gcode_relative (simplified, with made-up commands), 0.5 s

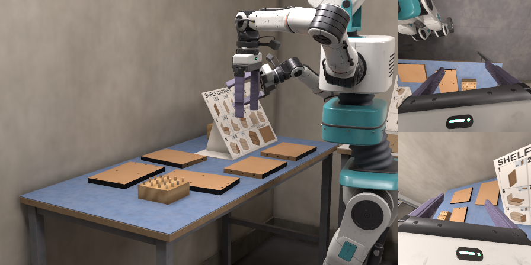R 512 -98 278, 81 44 -40, 6 -73 -68, 128. L 305 363 308, 0 0 -100, 0 100 0, 128. Base. Camera -227 2012 605, 38 -90 -21, -92 -38 0

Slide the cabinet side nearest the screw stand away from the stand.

T1 G91 G1 X-49.1 Y-33.9 Z-64.4 A-0.1 B44.4 C-31.6 S128.0
